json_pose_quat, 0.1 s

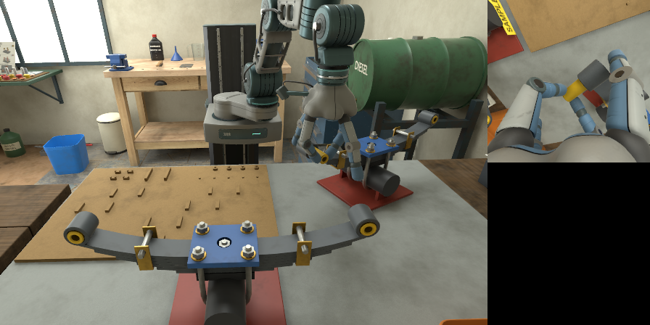R 625 218 190, 1 0 -100, -46 89 0, 15, tips 0 -18 154, 98 0 156, 0 16 154, -98 0 156. Base. Camera 1216 35 487, -89 1 -46, 2 100 -2
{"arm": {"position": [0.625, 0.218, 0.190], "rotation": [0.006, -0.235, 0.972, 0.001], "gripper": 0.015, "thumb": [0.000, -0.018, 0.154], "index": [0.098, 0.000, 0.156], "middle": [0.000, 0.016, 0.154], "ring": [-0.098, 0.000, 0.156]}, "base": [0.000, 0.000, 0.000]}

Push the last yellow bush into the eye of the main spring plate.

{"arm": {"position": [0.617, 0.214, 0.189], "rotation": [0.002, -0.235, 0.972, 0.001], "gripper": 0.000, "thumb": [0.000, 0.008, 0.137], "middle": [0.000, -0.023, 0.121], "ring": [-0.098, 0.000, 0.155]}}
